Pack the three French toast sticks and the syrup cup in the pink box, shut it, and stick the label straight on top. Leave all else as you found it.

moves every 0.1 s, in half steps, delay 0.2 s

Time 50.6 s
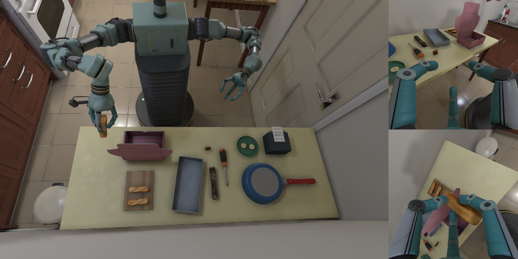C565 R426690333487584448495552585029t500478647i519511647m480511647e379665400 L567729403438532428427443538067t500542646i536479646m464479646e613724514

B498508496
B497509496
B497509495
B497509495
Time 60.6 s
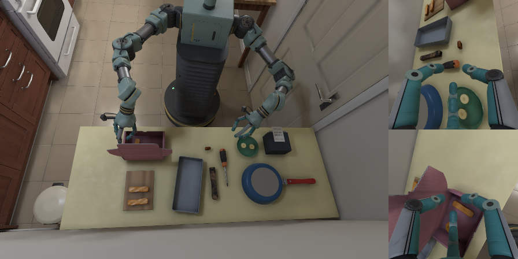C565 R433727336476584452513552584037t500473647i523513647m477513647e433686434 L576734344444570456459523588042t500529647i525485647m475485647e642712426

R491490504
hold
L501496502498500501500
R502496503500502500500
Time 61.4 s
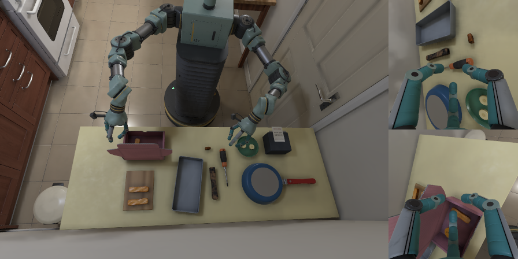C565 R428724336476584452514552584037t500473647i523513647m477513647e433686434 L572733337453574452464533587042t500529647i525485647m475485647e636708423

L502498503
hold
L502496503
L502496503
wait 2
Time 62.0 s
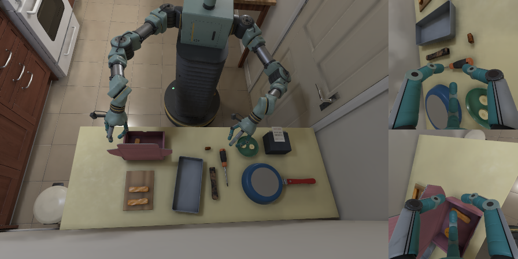C565 R428724336476584452514552584037t500473647i523513647m477513647e433686434 L572733337453574452463533587042t500529647i525485647m475485647e637708423

hold
B502501497
B508504489
B516509478
B524513467
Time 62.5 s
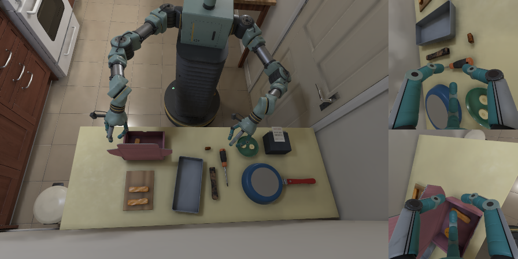C565 R427724336476584452514552584037t500473647i523513647m477513647e433686434 L572733336453574452464534587042t500529647i525485647m475485647e636709420

B531516457
B537519448
B543521441
B547522435
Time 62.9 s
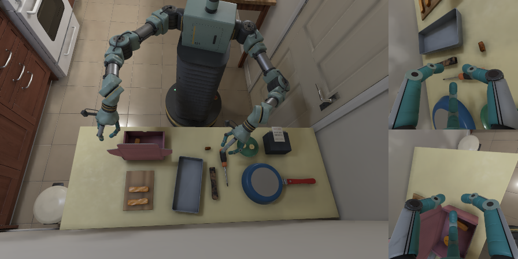C565 R413725337471584455523552582037t500473647i523513647m477513647e430686434 L557733322448574457473533590042t500529647i525485647m475485647e629709396

B550524431
B551525429
B551524428
B550523430
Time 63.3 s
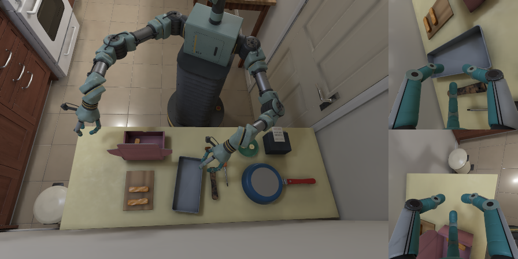C565 R388725343462584462538552576037t500473647i523513647m477513647e423686435 L526733301441574468491533594042t500529647i525485647m475485647e611709358

B548523434
B544522439
B538519446
B532516454
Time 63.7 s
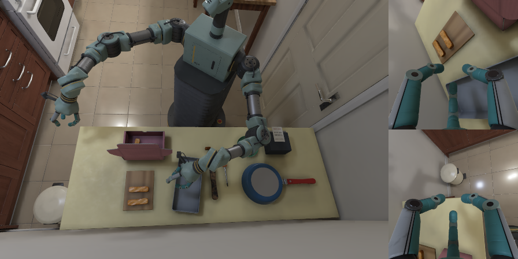C565 R361725356455584471555552566037t500473647i523513647m477513647e416686439 L487734284435574482513533593042t500529647i525485647m475485647e586708326

B526513464
B518510474
B510506486
hold
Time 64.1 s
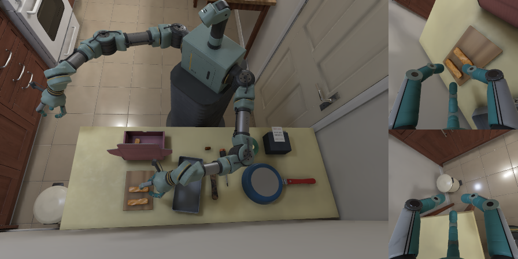C565 R349725365452584476562552559037t500473647i523513647m477513647e413685441 L466734279434574490523533591042t500529647i525485647m475485647e569708309

hold
R503496505
hold
hold
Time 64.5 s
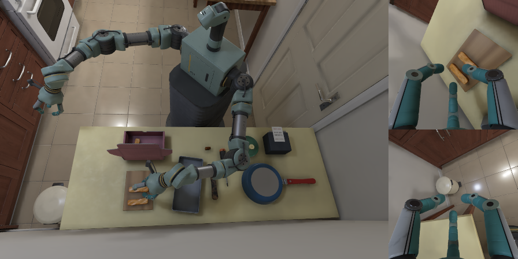C565 R349724367452584476562552559037t500473647i523513647m477513647e413685441 L465733279434574490524534591042t500529647i525485647m475485647e568708308

hold
hold
hold
hold
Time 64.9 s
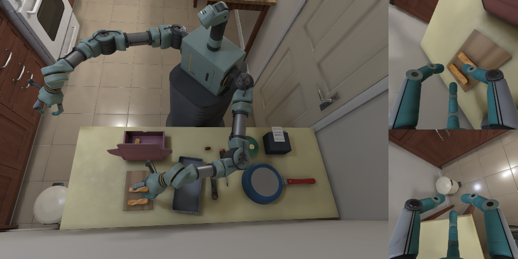C565 R349725366452584477562552559037t500473647i523513647m477513647e413686441 L464734279434574490524533591042t500529647i525485647m475485647e568709308

hold
hold
hold
L495518508500502496500
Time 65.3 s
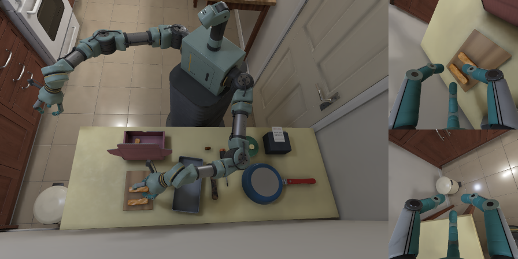C565 R349724366452584476562552559037t500473647i523513647m477513647e413686441 L464733279434574490524533591042t500529647i525485647m475485647e568708308

L490538511498502494500
L493558514498502497500
L499560513499500503500
L504544509
L505520504500498504500
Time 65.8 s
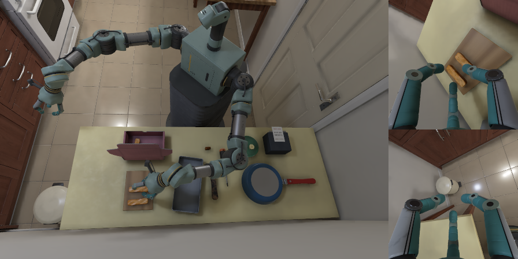C565 R349725366452584476562552559037t500473647i523513647m477513647e413686441 L463742281435575490525534591042t500529647i525485647m475485647e567713309

hold
hold
hold
hold
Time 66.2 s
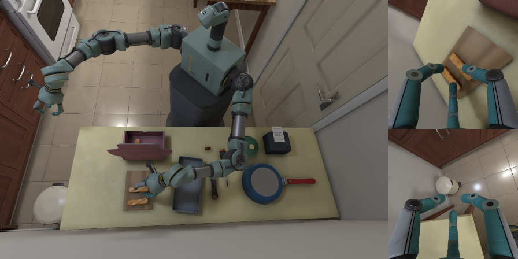C565 R349724366452584476562552559037t500473647i523513647m477513647e413686441 L463745281434574490524534591042t500529647i525485647m475485647e568715309

hold
L489516502
L478536502500498500500
L468554502
L468554502502496499500
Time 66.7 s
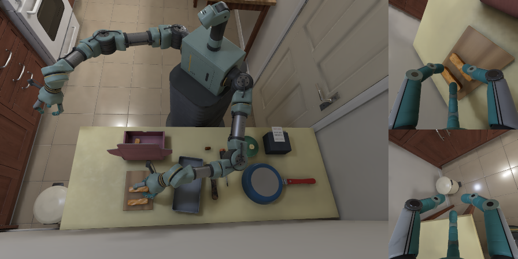C565 R349724366452584476562552559037t500473647i523513647m477513647e413686441 L462748281434574490524534591042t500529647i525485647m475485647e567717310

L474548500
L484534501
L493520500
hold
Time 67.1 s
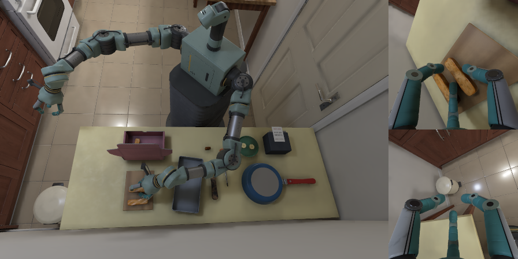C565 R349725366452584476562552559037t500473647i523513647m477513647e413686441 L456757281434575489522533592042t500529647i525485647m475485647e561721312

hold
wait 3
Lt500495500i495503500m505503500
hold
Lt500495500i495503500m505503500
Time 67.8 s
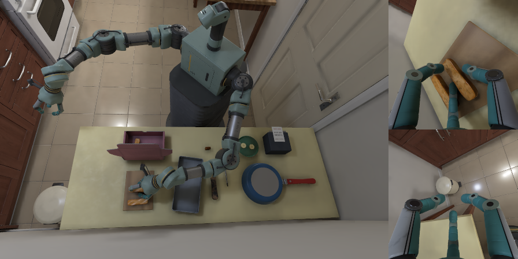C565 R349724366452584476562552559037t500473647i523513647m477513647e413686441 L456758281434575489522533592040t500528647i524486647m476486647e561721312

Lt500497499i496502499m504502499
Lt500497499i497502499m503502499
Li497502499m503502499
hold
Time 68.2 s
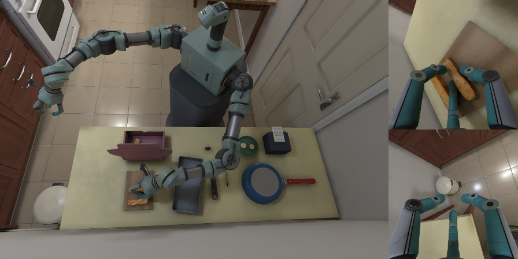C565 R349724366452584476562552559037t500473647i523513647m477513647e413686441 L456758281434575489522533592026t500522646i518490646m482489646e561721312

hold
L501484502t500498500
L501462502
L498432501
L494402502
L489380505
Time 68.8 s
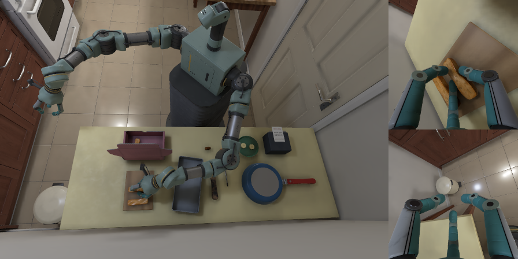C565 R349724366452584476562552559037t500473647i523513647m477513647e413686441 L456755281434575489522533592025t500521646i517490646m482489646e560718311

L486366511500498500500e469428496
L486364523500496500500e468428499
L488364536501494502500e474426500
L491366549503492501500e476428503
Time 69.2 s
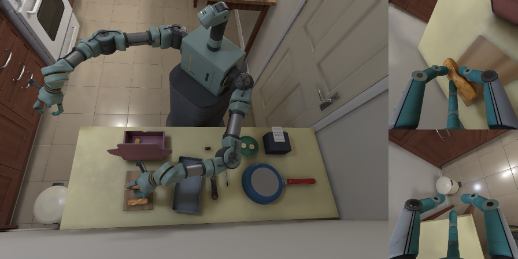C565 R349724366452584476562552559037t500473647i523513647m477513647e413686441 L453734282434575489522533592024t500520646i517490646m482489646e557706310

L494372561503488501500i501500500
L496376571503486501500
L498384582504482502500t500501500
L500394593506478501500
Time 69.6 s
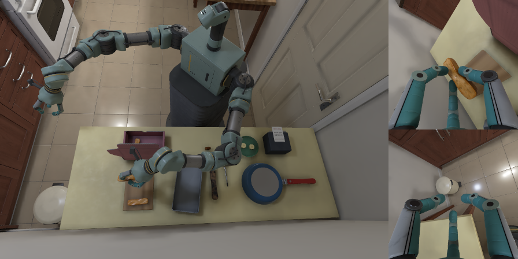C565 R349724366452584476562552559037t500473647i523513647m477513647e413685441 L452711290435574486516532593025t500520646i517490646m482489646e554692311

L503406605507474500500
L507422614508468502500t500499500
L512444626508462502500e463448524
L516478628509456503500e459460524
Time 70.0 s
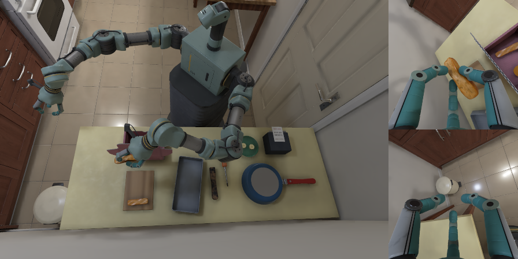C565 R349724366452584476562552559037t500473647i523513647m477513647e413686441 L452691309437575478500528596026t500521646i518490646m482490646e551679313

L519516626511450502500e452472526
L520552609512446504500e459474524
L520576587514446503500e462470527
L518592562514444503500e464474525
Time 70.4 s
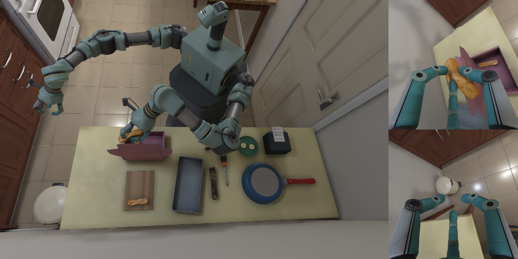C565 R349724366452584476562552559037t500473647i523513647m477513647e413686441 L454690329443575467475523594025t500521646i518490646m482490646e544672318

L517598541514444503500e461482525
L516600528513444506500e457490525
L515602519515444505500e456502524
L515604512515444505500e453512523
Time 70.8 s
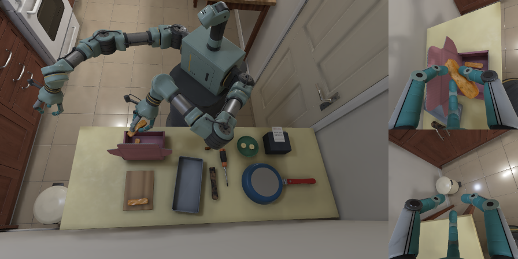C565 R348724366452584476562552559037t500473647i523513647m477513647e413686441 L458709340457577454441515579025t500521646i518490646m482490646e537668322

L513606506514442503500e450522522
L512604500512446504500e454534518
L511602495511454502500e460546511
L509580496508468502500e473540506
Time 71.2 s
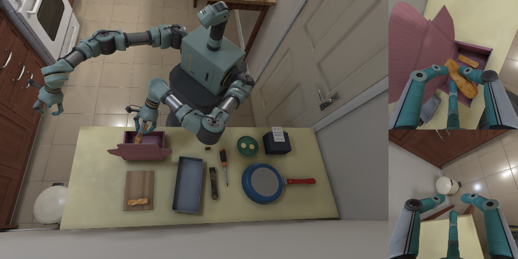C565 R348725366452584476562552559037t500473647i523513647m477513647e413686441 L460726341470580448419508558025t500521646i518490646m482490646e529670327

L508544497504482502500e483526504
hold
hold
hold
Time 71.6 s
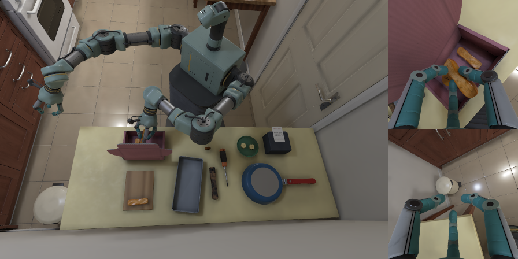C565 R348725366452584476562552559037t500473647i523513647m477513647e413686441 L461739340479582447410505543025t500521646i518490646m482490646e526675327

hold
hold
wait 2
L503498498
hold
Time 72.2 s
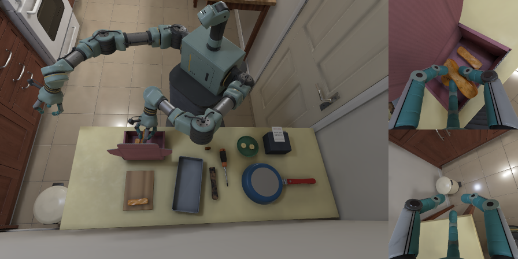C565 R348725366452584476562552559037t500473647i523513647m477513647e413686441 L461739340479582447410505542025t500521646i518490646m482490646e526675327

hold
hold
L500520493
L497542485e495526496
L496560479502500499500e493530497
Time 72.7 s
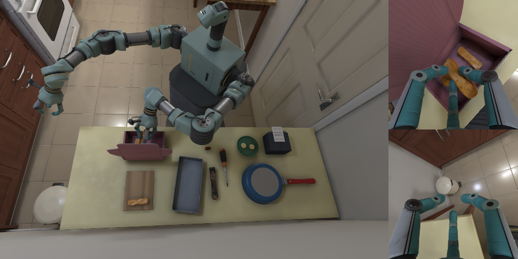C565 R348724366452584476562552559037t500473647i523513647m477513647e413686441 L461740340479582447410505543025t500521646i518490646m482490646e526676327

L494562480e494538494
L496560486e492544495
L500554493e492534498
L501544497e491518504
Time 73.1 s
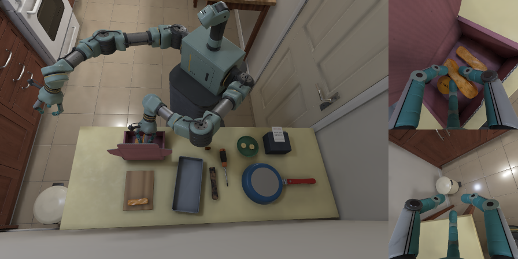C565 R348724366452584476562552559037t500473647i523513647m477513647e413685441 L459753336480583447410505542025t500521646i518490646m482490646e525682326

L502536499e492516503
L503522501e496514500
Le499512498
hold
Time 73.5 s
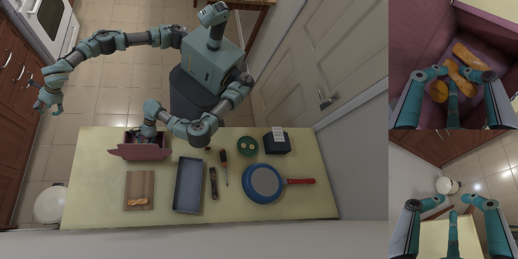C565 R348724366452584476562552559037t500473647i523513647m477513647e413685441 L459759336480582447410505542025t500521646i518490646m482490646e523684327

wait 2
Lt500501500i500499500m499500500
Lt500503500i502498500m498499500
Lt500505500i504497500m496498500
Li505497501m496497501
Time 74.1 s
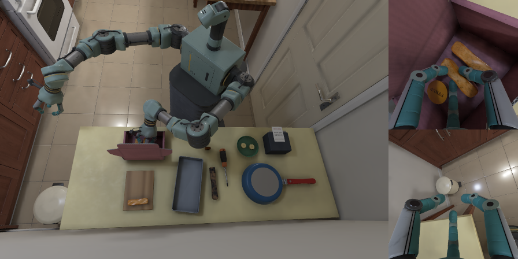C565 R348725366452584476562552559037t500473647i523513647m477513647e413685441 L459759336479582447410505543028t500523646i519489646m481489646e523685327

Lt500503500
Lm498499500
L503486501
L503464501500502500500
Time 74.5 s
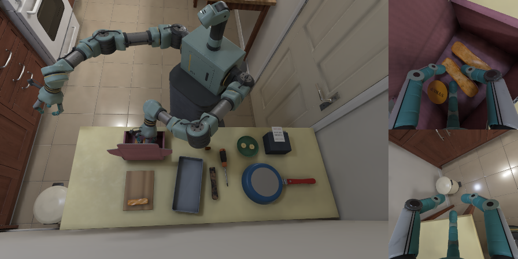C565 R348725366452584476562552559037t500473647i523513647m477513647e413685441 L459759336479582447410505543036t500526646i523487647m478487647e523685327

L502434503
L503408508
L503390512498502501500
L506378513497506499500
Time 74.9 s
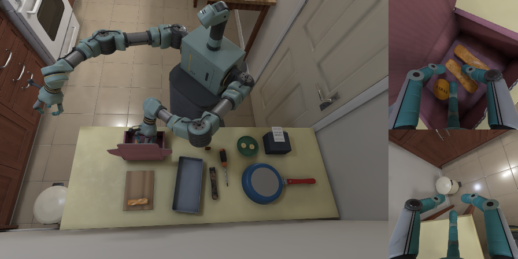C565 R348725366452584476562552559037t500473647i523513647m477513647e413685441 L459748336479582447410505544037t500526646i523487647m477487646e525678327

L509370511496514498500
L513364506494522499500
L517362496493530497500
L519362488492534498500
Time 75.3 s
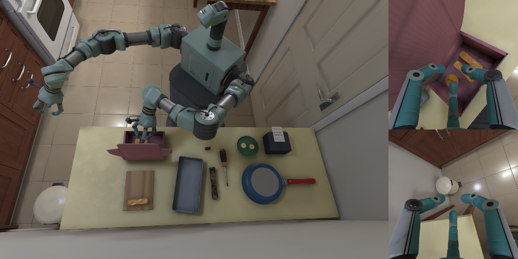C565 R348725366452584476562552559037t500473647i523513647m477513647e413685441 L460725338474581447415507552037t500526646i523487647m477487646e530662329

L520364475492538498500
L520368464491540497500
L522380441491542497500
L521398418489544498500
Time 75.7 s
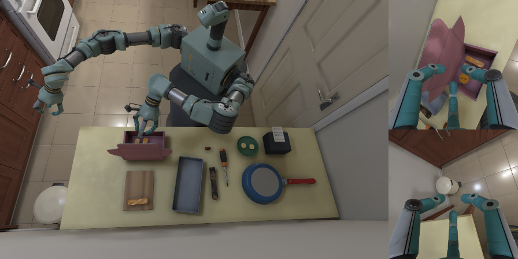C565 R348724366452584476562552559037t500473647i523513647m477513647e413685441 L463704334465579450427511568037t500526646i523487647m477487646e544649329

L522430393489544498500
L520466376489544498500
L517506370489544498500
L513538373489544498500
